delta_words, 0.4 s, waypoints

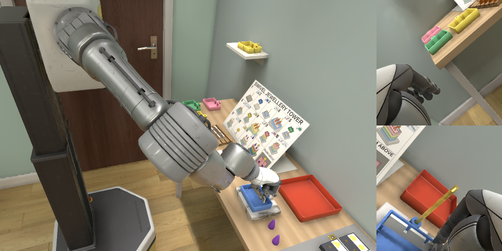R 296 663 541, 15 99 -7, 97 -14 22, 0, tips 18 45 133, 18 57 135, 7 48 68, -11 47 61. L -266 717 1184, 11 99 9, -95 13 -28, 104, tips 9 10 133, 25 -112 135, 7 -113 135, -11 -113 131. Base. Camera 1550, 4 58 81, 100 -6 0

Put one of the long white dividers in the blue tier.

R right 1 down 5 tipaway 3 ccw 2 tipleft 1t506540477i510457471m500500500r500500500 L right 0 tipaway 0 B500500500
